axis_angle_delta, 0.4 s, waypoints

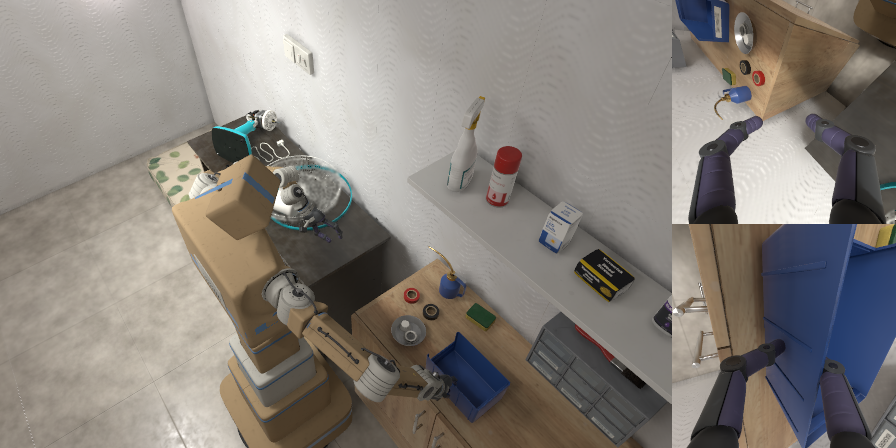R 369 -597 73, 51 1 -86, 86 1 51, 0, tips 0 -6 145, 0 8 146. L 380 65 213, 34 -58 -74, -37 64 -67, 50, tips 0 34 146, 0 -33 146. Camera -274 -991 1714, 35 56 -75, 81 -58 -5

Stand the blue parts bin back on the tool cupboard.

right position: 0.0 0.0 0.6; rotation: 0.22 -0.97 -0.05 0.4; gripper: 0.9; thumb: 0.0 -0.8 0.0; index: 0.0 0.8 0.0
left position: 0.0 -0.1 0.0; rotation: 0.65 0.73 -0.18 0.8; gripper: 5.0; thumb: 0.0 0.1 0.0; index: 0.0 0.0 0.0
